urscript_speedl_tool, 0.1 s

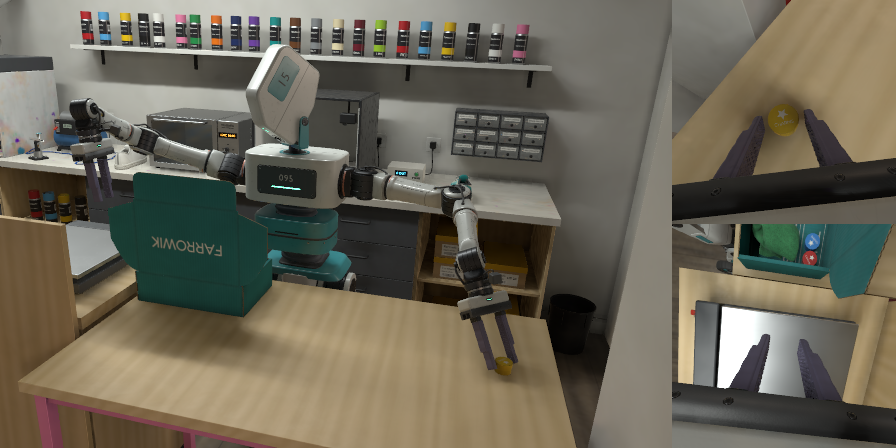R -689 465 1588, 14 99 -4, -26 0 -97, 40. L 435 724 1154, 27 81 -53, -89 0 -45, 57. Base. Camera 747, 1 32 95, 100 -4 0

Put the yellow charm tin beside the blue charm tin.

speedl(in_tool([0.000, 0.000, 0.000, 0.00, 0.00, 0.00]), a=5) # right
rq_move(175) # right
speedl(in_tool([0.001, 0.002, 0.002, 0.00, 0.00, 0.00]), a=5) # left
rq_move(141) # left
set_base([0.000, 0.000, 0.00])
